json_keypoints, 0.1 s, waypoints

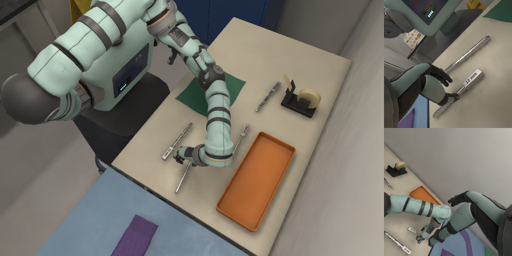R 401 -54 391, 0 1 -100, 100 0 0, 81, tips 13 -10 103, 18 89 104, 3 90 105. L 441 -128 42, -1 0 -100, 99 15 -1, 28, tips 13 -19 104, 18 -60 105, 4 -60 106. Base. Camera 662 -445 883, -28 44 -85, 85 53 -1
{"right": {"points": [401.0, -54.7, 510.9, 350.6, -54.1, 391.0, 451.2, -54.0, 390.9], "thumb": [12.6, -10.3, 103.3], "index": [17.8, 89.0, 104.3], "middle": [3.4, 89.6, 105.3]}, "left": {"points": [442.4, -128.0, 161.8, 465.0, -125.0, 41.6, 417.2, -132.0, 42.1], "thumb": [12.6, -19.0, 104.3], "index": [17.8, -60.2, 105.3], "middle": [3.5, -59.7, 105.5]}, "base": [0.0, 0.0, 0.000]}

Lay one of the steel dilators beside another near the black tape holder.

{"right": {"points": [401.4, -53.8, 510.6, 350.8, -54.0, 390.7, 451.4, -53.9, 390.5]}, "left": {"points": [442.3, -130.4, 150.4, 466.1, -126.1, 30.3, 417.9, -133.8, 30.4], "thumb": [12.7, -19.1, 104.4], "index": [17.8, -60.3, 105.3], "middle": [3.6, -59.2, 105.5]}}
